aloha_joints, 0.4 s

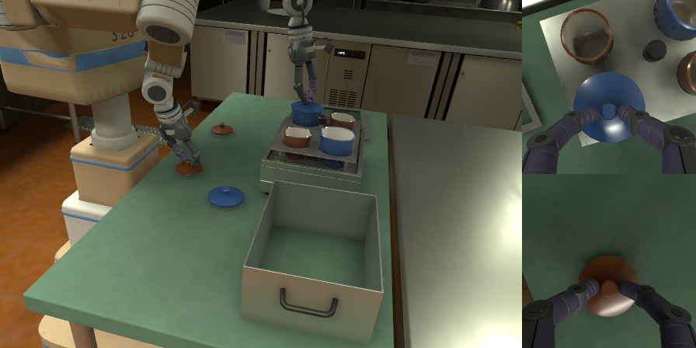R joints 96 2 -129 126 -40 -33 -134, 249 -48 830, 15 31 -94, 90 -44 0, 20, tips 0 -19 146, 0 18 146. L joints 114 2 -123 70 -59 21 -124, 525 111 992, 23 -6 -97, -27 -96 0, 19, tips 0 17 146, 0 -18 146. Torso joints 518. Base. Camera 642 -928 1343, -19 85 -50, 97 25 6
[1.986, 0.033, -2.140, 1.216, -1.027, 0.361, -2.167, 0.15, 0.000, 0.017, 0.146, 0.000, -0.018, 0.146, 1.668, 0.029, -2.257, 2.196, -0.694, -0.579, -2.334, 0.16, 0.000, -0.019, 0.146, 0.000, 0.018, 0.146, 0.518, 0.000, 0.000, 0.000]

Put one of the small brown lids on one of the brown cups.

[2.042, 0.200, -2.023, 1.639, -1.120, 0.163, -1.811, 0.35, 0.000, 0.030, 0.146, 0.000, -0.031, 0.146, 1.663, 0.033, -2.260, 2.193, -0.690, -0.580, -2.341, 0.00, 0.000, -0.008, 0.142, 0.000, 0.002, 0.140, 0.518, 0.000, 0.000, 0.000]
